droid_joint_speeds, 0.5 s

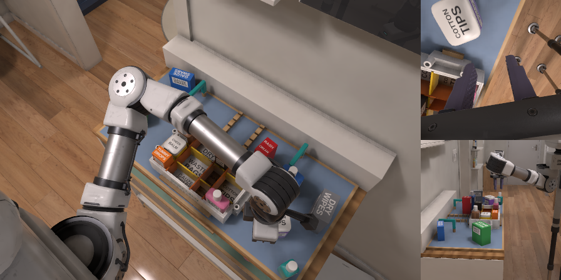R joints -33 109 75 127 66 90 -39, 533 -203 173, 0 1 -100, -84 -54 0, 38. Torso joints 596. Base. Camera 319 -255 908, 38 34 -86, 64 -77 -3

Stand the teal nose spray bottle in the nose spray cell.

[0.60, -0.10, 0.23, -0.29, 0.21, -0.02, -0.31, 0.65, 0.001, 0.000, 0.000, 0.000]
